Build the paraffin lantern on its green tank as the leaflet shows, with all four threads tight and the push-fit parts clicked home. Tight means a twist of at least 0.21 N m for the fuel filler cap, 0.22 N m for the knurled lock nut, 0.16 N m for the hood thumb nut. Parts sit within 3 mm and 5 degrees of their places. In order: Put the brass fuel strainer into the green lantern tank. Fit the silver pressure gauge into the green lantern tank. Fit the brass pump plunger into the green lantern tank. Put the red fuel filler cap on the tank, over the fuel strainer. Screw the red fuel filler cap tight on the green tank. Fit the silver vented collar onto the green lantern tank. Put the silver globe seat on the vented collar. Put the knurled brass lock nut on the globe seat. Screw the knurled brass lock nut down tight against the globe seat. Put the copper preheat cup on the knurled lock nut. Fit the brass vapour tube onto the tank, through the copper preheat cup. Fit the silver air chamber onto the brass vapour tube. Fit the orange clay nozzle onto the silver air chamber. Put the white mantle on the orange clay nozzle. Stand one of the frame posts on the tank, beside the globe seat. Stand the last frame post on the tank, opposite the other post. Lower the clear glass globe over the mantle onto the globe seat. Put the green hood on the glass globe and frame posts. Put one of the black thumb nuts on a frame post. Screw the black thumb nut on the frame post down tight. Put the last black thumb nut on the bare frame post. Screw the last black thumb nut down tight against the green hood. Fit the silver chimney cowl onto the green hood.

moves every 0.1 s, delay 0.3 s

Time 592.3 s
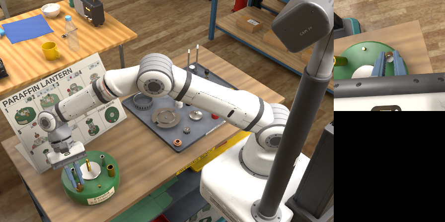C544 R431740416528583452414500449015e495646440

hold
R500503499
hold
R501503498
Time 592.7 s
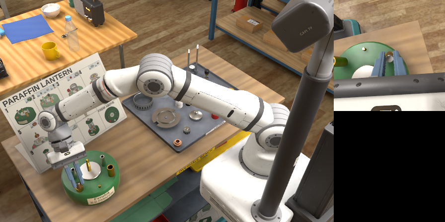C544 R430740416528582451413500450015e495646440

R500503498
R500503499
hold
hold
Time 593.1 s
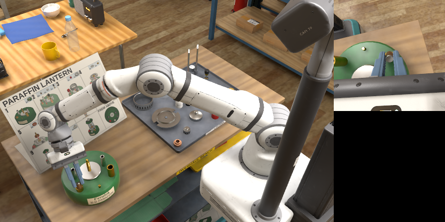C544 R430740416528582451413500450015e495646440

R501503499
R501504499
hold
hold
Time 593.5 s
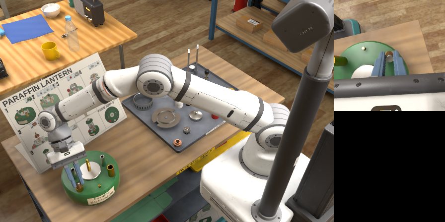C544 R430740416528582451413500450015e495647440

R500503499
hold
hold
R501503499500500501500
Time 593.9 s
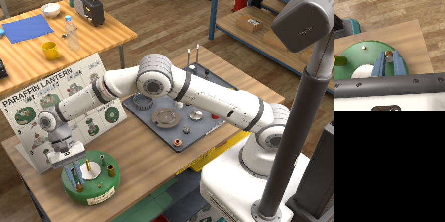C544 R430740416528582451413500450015e495647440

hold
R501504499500500500500
hold
R500504499
